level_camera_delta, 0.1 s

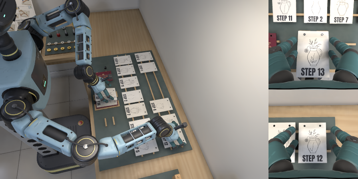R 260 859 321, 56 82 13, 22 0 -97, 80, tips 19 -48 131, 19 48 131, -19 49 131, -19 -48 131. L -110 819 550, 43 90 10, 23 0 -97, 74, tips 19 45 131, 19 -45 131, -19 -47 131, -19 47 131. Base. Camera 1711, 4 82 58, 100 -5 0

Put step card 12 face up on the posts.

R500508498500500500501t500500500i500500500m500500500r500500500 L500526500500500500501t500500500i500500500m500529497r500473498 B500500500
